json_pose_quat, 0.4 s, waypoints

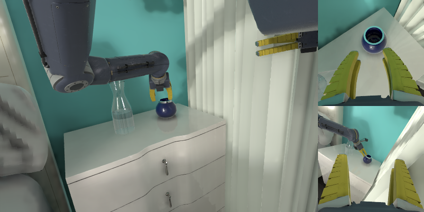R 537 -105 355, 59 80 -7, 80 -56 23, 110. L 768 260 139, 65 2 -76, 3 -100 1, 63. Camera -109 201 359, 95 9 -29, 6 -99 -10
{"right": {"position": [0.537, -0.105, 0.355], "rotation": [0.237, -0.611, -0.403, -0.639], "gripper": 0.110}, "left": {"position": [0.768, 0.260, 0.139], "rotation": [0.002, -0.939, -0.016, -0.344], "gripper": 0.063}}

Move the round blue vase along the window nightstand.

{"right": {"position": [0.537, -0.106, 0.355]}, "left": {"position": [0.823, 0.251, 0.143], "rotation": [0.002, -0.939, -0.005, -0.345], "gripper": 0.110}}
